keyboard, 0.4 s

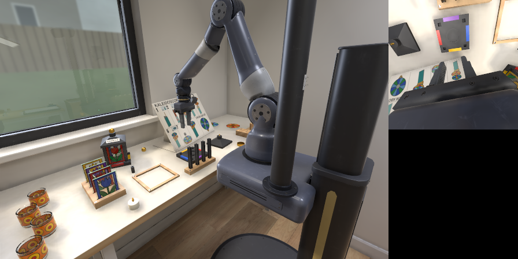R -58 284 901, 0 100 0, -59 0 -80, 40. Base. Camera 451, -2 33 94, 100 5 0

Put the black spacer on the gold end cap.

> a89 f16 s60 e4 x3
